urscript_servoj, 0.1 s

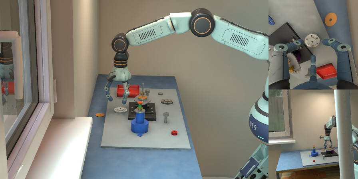R joints 24 53 52 4 66 54, 588 -275 71, 0 0 -100, 17 -99 0, 60, tips 0 -38 147, 34 19 147, -33 19 147. Torso joints 241. Base. Camera 1174 1484 781, -33 -88 -34, -94 34 3
servoj([0.4257, 0.9317, 0.9018, 0.0727, 1.1606, 0.9486])
rq_move(147)
set_thumb([0.000, -0.038, 0.147])
set_index([0.034, 0.019, 0.147])
set_middle([-0.033, 0.019, 0.147])
set_torso([0.241])
set_base([0.000, 0.000, 0.0000])

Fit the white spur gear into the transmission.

servoj([0.4229, 0.9318, 0.9036, 0.0698, 1.1455, 0.9175])
rq_move(156)
set_thumb([0.000, -0.032, 0.146])
set_index([0.028, 0.016, 0.147])
set_middle([-0.027, 0.016, 0.147])
